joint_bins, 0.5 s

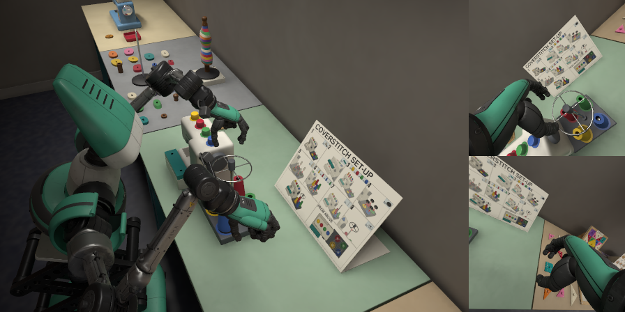R joints 144 73 -76 96 90 -100 23, 519 -380 323, 0 0 -100, 100 0 0, 45, tips 15 17 124, 24 77 126, 6 77 125, -10 41 66, -21 40 59. L joints 148 15 -80 85 88 -105 76, 518 -26 329, -1 0 -100, -99 -14 0, 60, tips 15 -9 124, 24 -84 126, 6 -84 125, -10 -40 66, -22 -39 60. Torso joints 87. Base. Camera 398 -922 1008, 12 77 -63, 99 -16 0

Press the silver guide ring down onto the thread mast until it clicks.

128 128 128 128 128 129 128 119 128 128 128 128 128 128 128 128 128 128 128 128 128 128 128 139 138 135 136 140 117 129 159 128 128 128 128 128 128 128 128 128 128 128 128 128 128 128 128 128 128 128
